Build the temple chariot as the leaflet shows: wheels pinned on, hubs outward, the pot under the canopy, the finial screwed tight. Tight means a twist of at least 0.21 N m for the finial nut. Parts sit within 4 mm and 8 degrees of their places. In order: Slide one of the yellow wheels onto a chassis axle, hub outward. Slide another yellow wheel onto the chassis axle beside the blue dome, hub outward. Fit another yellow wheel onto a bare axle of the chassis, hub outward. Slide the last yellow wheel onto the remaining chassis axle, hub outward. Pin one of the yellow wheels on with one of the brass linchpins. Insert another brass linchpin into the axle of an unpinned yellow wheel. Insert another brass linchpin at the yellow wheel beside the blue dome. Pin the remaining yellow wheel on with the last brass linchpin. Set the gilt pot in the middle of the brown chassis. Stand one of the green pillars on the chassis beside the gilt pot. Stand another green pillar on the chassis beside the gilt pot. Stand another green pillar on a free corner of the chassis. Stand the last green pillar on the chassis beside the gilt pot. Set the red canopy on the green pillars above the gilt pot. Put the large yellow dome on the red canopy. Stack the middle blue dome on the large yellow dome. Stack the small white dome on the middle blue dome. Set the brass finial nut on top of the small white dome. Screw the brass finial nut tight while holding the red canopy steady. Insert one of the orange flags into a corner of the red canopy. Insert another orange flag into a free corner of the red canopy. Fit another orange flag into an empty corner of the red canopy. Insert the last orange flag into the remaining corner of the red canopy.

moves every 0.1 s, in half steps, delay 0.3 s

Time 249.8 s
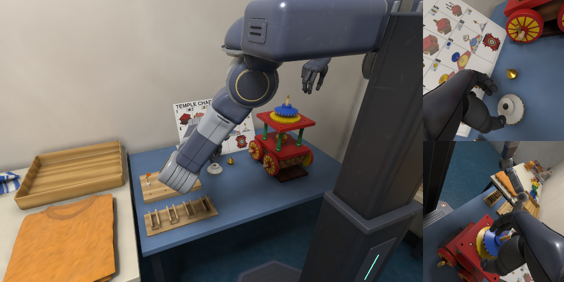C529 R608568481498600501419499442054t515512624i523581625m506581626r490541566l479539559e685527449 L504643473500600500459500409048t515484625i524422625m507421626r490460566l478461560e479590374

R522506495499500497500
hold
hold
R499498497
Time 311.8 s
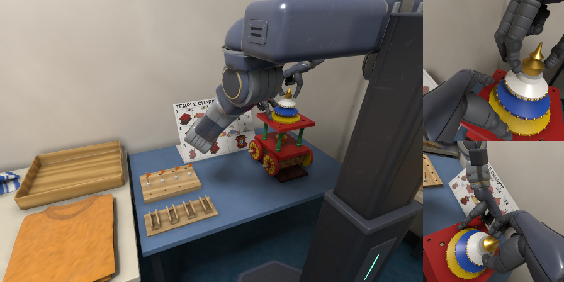C529 R583573485501600500418501557040t515519624i524574625m506574625r490541562l478540556e680517455 L571597491560576476454508411096t517510622i524396625m507394626r490460566l478461560e493584415

R498500499500410500500 Lt495498500m497504501
R496498498500404500500r500499501e449538555 Lt496498500m497504501
R498500499500402500500r500499501
R498502499501402498500e430506561 Lt498499500
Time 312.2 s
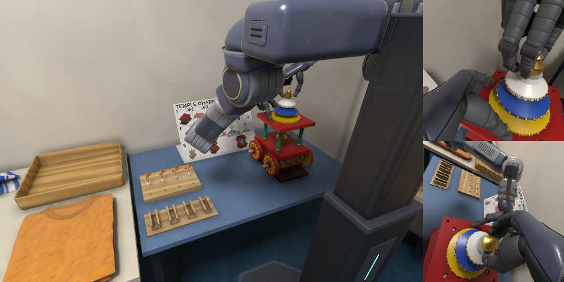C529 R583573485500600500400500498039t515520624i524574625m506574625r490541565l478540559e680529457 L571597492560576476454508411096t517510622i524396625m506394625r490460566l478461560e493584415

R499500497501402498500 Lt496499500
R498498499500416500500e432492547
R498500499500456500500
R501500498501488498500 Lm497504502
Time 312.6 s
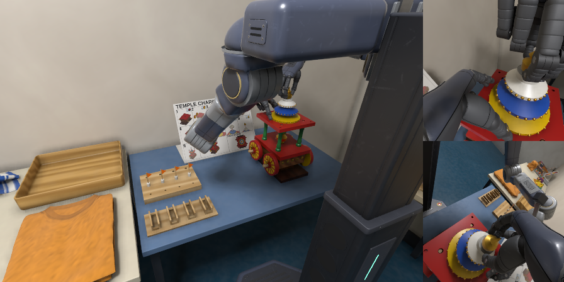C529 R582573485500600500427500431039t515520624i524574625m506574625r490540566l479540559e667535469 L571597491560576476454508411096t517510622i524396625m506394625r490460566l478461560e493584415

Lt497499500
hold
Rt500505500i500496500m501495500 Lt495499499m497504501
Lt496499500
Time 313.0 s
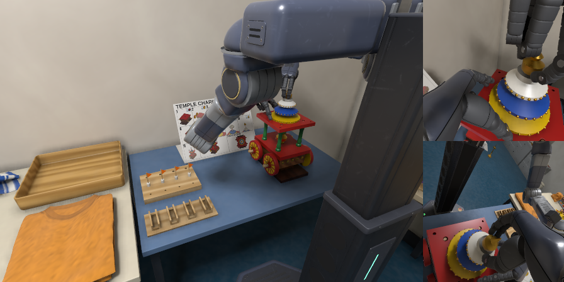C529 R582573485500600499450499413039t515520624i524574625m506574625r490540566l479540559e658534475 L571597491560576476454508412096t517510623i524396625m506394625r490460566l478461560e493584415

Ri500496500m500495500 Lt499500500
Rt500504500i500501500m500495500 Lt499499500m497503501
Rt500504500i500501500m500499500 Lt495498500
Rt500504500
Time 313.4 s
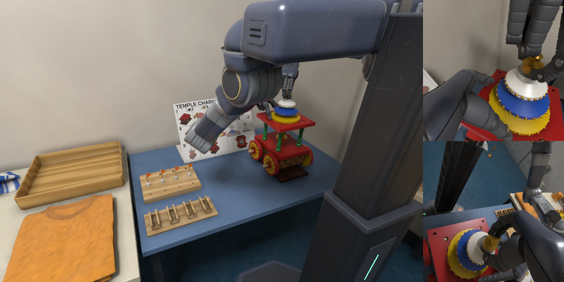C529 R582573485500600500450500413032t515524624i524571625m507570626r490540566l479540559e658533476 L571597491560576476454508411096t517510622i524396625m507394626r490460566l478461560e493584415

Rt500504500m500501499
Rt500501500i500499500m500497499 Lt497499500
Rt500507498i499496499m500493498r500500498l500500499 Lt495499500
Rt501513496i499493499m499490497r500500497l500500497 Lt496499500
Rt501516495i499492499m499490497 Lt497499500m496504500
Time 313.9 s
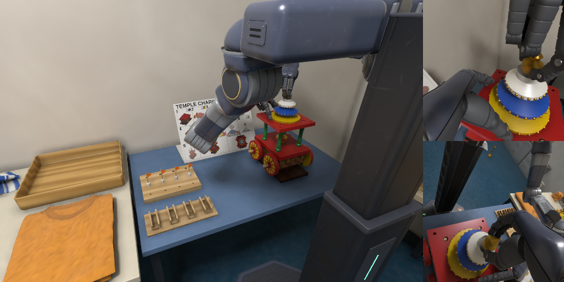C529 R582573485500600500450500413028t515528625i524572625m507570625r490540566l479540559e658533476 L571597491560576476454508411096t517510623i524396625m507394626r490460566l478461560e493584415

R500500500500502500500m499490497r500500497 Lt495499499
R500498500500508500500m500490497r500500497l501501498
R499498497500518500500l501501498 Lt498499500
R499500497500536500500i499493498r500500497l501501498 Lt496498500
R501500498503566499500l500500498e551502465 Lt497497501
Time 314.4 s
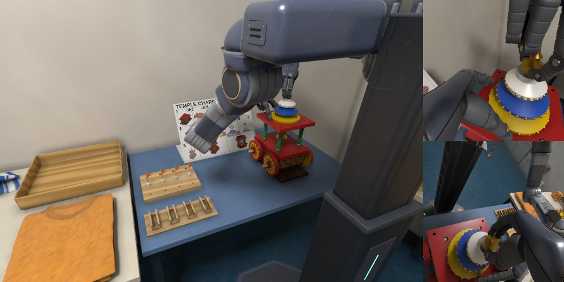C529 R582573485500600499449500414024t515530624i524570625m506568625r490540562l479540556e658534475 L571597491560576476454508412096t517510622i524396625m506394625r490460566l478461560e493584415

R501500498503590499500r500501497l500500498e570492447 Lt496498500
R501500498500598500500 Lt496498501m497504502
R498498499499598502500r500501498l500501498e562480441 Lt496498500
R498500499502598501500 Lt496498500
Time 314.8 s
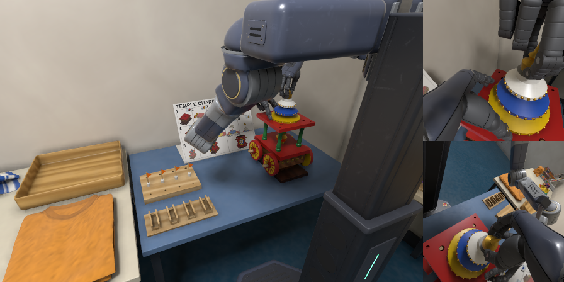C529 R582573485501600500421501439024t515530624i524569625m506568625r490540559l479541554e665534471 L571597491560576476454508412096t517510622i524396625m506394625r490460566l478461560e493584415

R498500499502594501500 Lt497498500m498504501
R498498499499584502500t501516495r500501499e519434469 Lt496498500
R496498498499576502500
R496500500500574500500 Lt498499500
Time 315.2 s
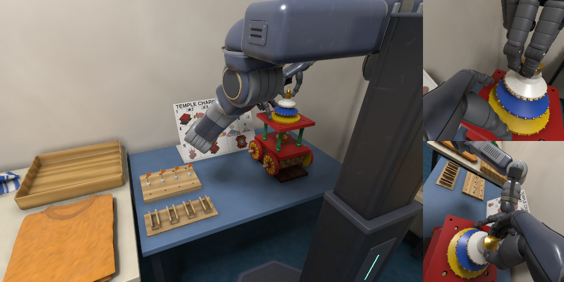C529 R583573485501600500400501509024t516529624i524569625m506567625r490541557l478541552e679529458 L571597491560576476454508412096t516510622i524396625m506393625r490460566l478461560e493584415

R496500498500572500500m500492497r500501499l500500499e481482520 Lt497498500
R496500498500572500500e477540542 Lt500499500m498504501
R497500501500580500500e457532561 Lt496498500
R497500501500588500500 Lt500499500
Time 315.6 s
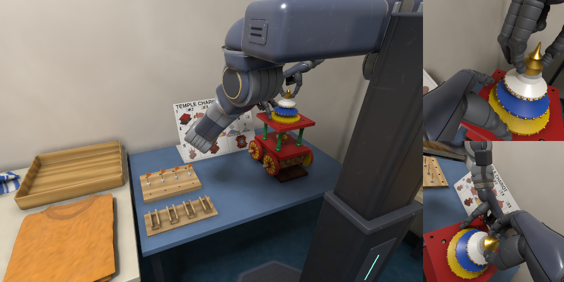C529 R583573485501600500422501562024t515528624i524568625m506567625r490542556l478542551e680514454 L571597491560576476454508411096t517510622i524396625m506393625r490460566l478461560e493584415

R496500500501592498500 Lt496498500
R496500503501598498500e382474578 Lt500499500
R497498501501578498500
R497498501501538498500i500496499 Lt495498500
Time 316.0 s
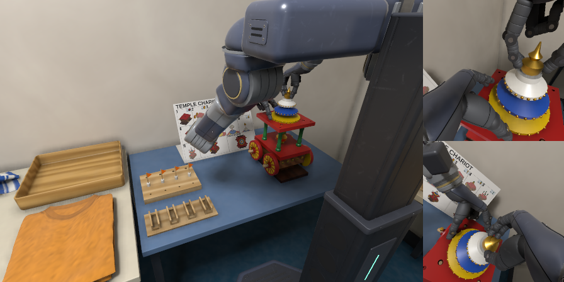C529 R582573485500600500472500596024t514528624i523568625m506567625r490543556l478542551e671517465 L571597491560576476454508411096t517510622i524396625m506394625r490460566l478461560e493584415

R500500500
Rt505518495
hold
Lt496498500
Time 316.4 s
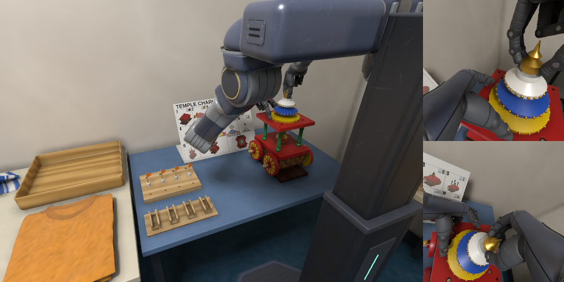C529 R582573485499600501515499599024t513528624i524567625m506567625r490543556l478542551e654514477 L570597492560576476454508412096t518509622i524396625m506393625r490460566l478461560e493584415

Lm499505501
R498500499500500500500
hold
Lt497498500
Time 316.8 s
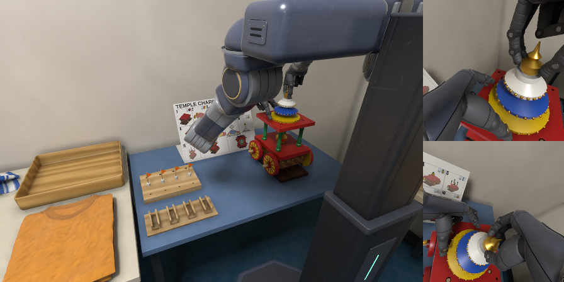C529 R582573485500600501515499599024t514528624i524567625m506567625r490543556l478542551e653514477 L570597491560576476454508411096t517510622i524396625m506393625r490460566l478461560e493584415

Lt498498501
Rt503511498i499498500m500495499 Lt495498501
R499500502498496499500t501502500i500499500m500499500 Lt496498501
R499500502498488499500t500499500i500501500m500501500 Lt495498500
R500500500499478497500t500498500i500503500m500503500 Lt496498500
